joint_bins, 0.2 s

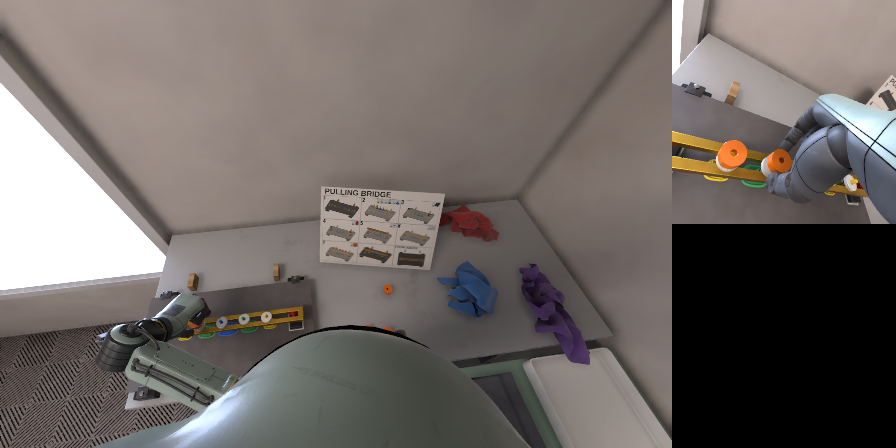R joints -79 12 96 -37 -100 73, 289 460 137, 0 -1 -100, 100 -5 0, 21, tips 20 28 148, 20 84 150, 8 53 81, -13 50 71. Torso joints 836. Base. Head 10 53. Camera 103 13 948, 60 11 -80, 17 -98 0

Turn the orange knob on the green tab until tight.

136 112 148 146 161 72 49 128 128 128 128 128 128 128 128 131 128 128 131 128 128 128 128 128 128
